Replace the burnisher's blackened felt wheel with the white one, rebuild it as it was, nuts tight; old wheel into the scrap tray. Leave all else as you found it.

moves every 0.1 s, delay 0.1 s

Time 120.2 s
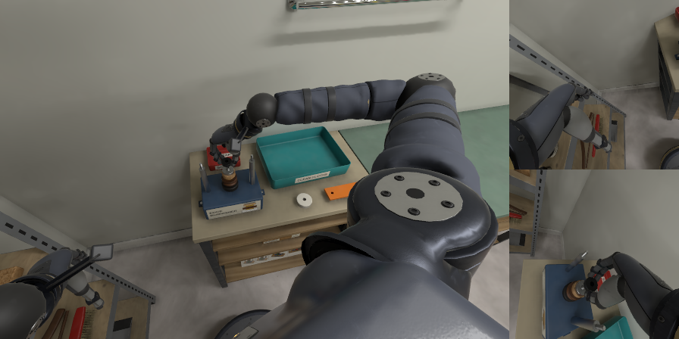C550 R480622357500600500409500541024t515527624i524565626m507565625r491541557l479540552e582562342 L416624277500600500568500427096t515512623i521394624m504394625r487393622l472396602e398613196 E457550

hold
R501491500r500502499l500501499
R503481500
R512473499500503500500
R523472498500506500500
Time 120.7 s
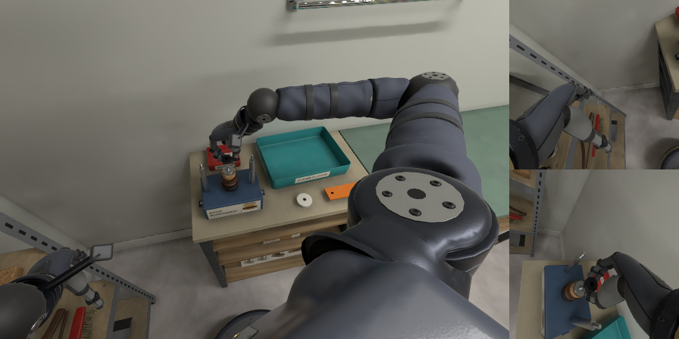C551 R481616357500600500409500542024t515527624i524565626m507565625r490543556l478542551e585560340 L416624277500600500568500427096t515512623i521394624m504394625r487393622l472396602e398613196 E457550

R537481499500509500500
R547494499500511500500
R551506498500513500500
R551514498500514499500
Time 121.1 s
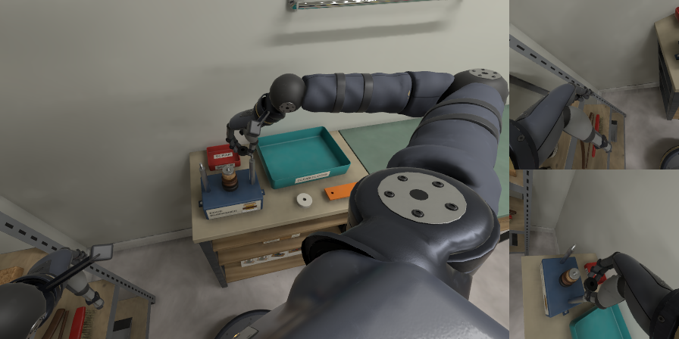C550 R495610356499600500415499553024t515527624i524565626m507565625r490543556l478542551e596555332 L416624277500600500568500427096t515512623i521394624m504394625r487393622l472396602e398613196 E457550

R549520498499515499500e529488463
R548524499499516500500e524489464
R546527499500517500500e519490468
R545530498500517500500e516492471
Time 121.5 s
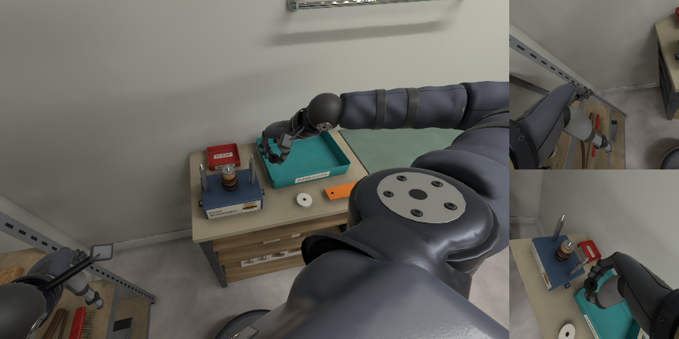C550 R520620356499600500432500573024t515527624i524565626m507565625r490543556l478542551e611548312 L416624277500600500568500427096t515512623i521394624m504394625r487393622l472396602e398613196 E457550

R544531499500516500500
R543532499500516499500
R541535499500516499500
R539536499500515500500
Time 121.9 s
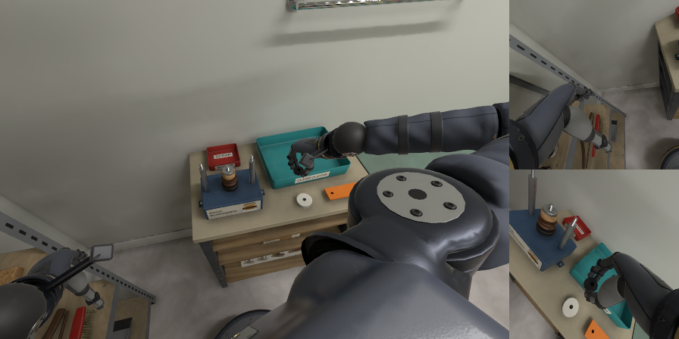C550 R539634355500600500452500588024t515527624i524565626m507565625r490543556l478542551e615547302 L416624277500600500568500427096t515512623i521394624m504394625r487393622l472396602e398613196 E457550

R536538499500513500500
R534541499500512499500e504519492 Le500500500
R530543500501510499500
R524543499500507500500
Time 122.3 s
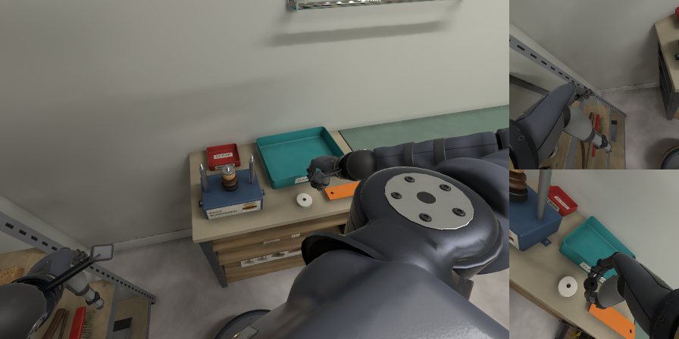C550 R555652355500600500470500595024t515527624i524565626m507565625r490543556l478542551e617555299 L416624277500600500568500427096t515512623i521394624m504394625r487393622l472396602e398613196 E457550

R514537499500503500500
R506528500500501499500e492507520
R502521500e485492537
R500515500e484490535
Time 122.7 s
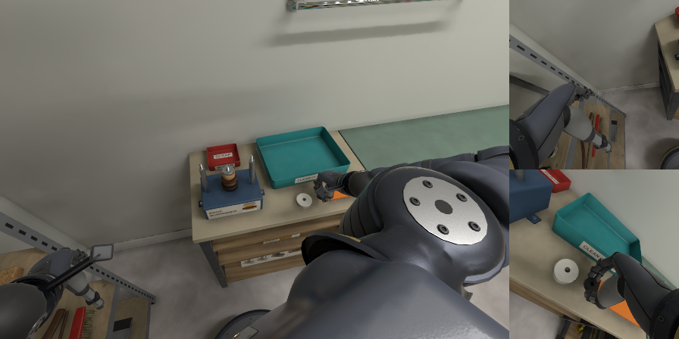C550 R560666355500600500475500597024t515527624i524565626m507565625r490543556l478542551e613558307 L416624277500600500568500427096t515512623i521394624m504394625r487393622l472396602e398613196 E457550

R499509500e489495522
R499504499e496498508
Re499500502
hold
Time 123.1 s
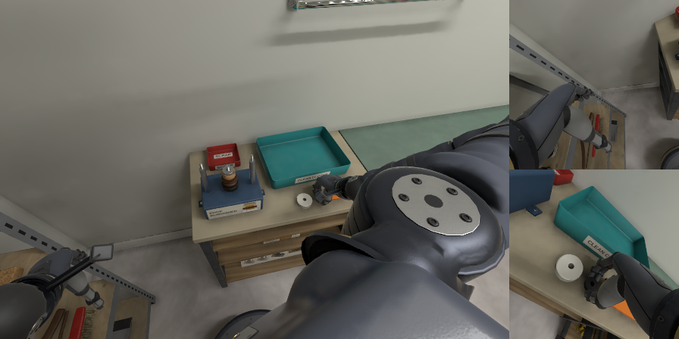C551 R560670355500600500475500597024t515527624i524565625m507565625r490543556l478542551e611557313 L416624277500600500568500427096t515512623i521394624m504394625r487393622l472396602e398613196 E457550

hold
R500500501t501510497i499495498m500495498
Rt500502500i500499500m500499500e499499502
Rt500499500i500501500m500501500
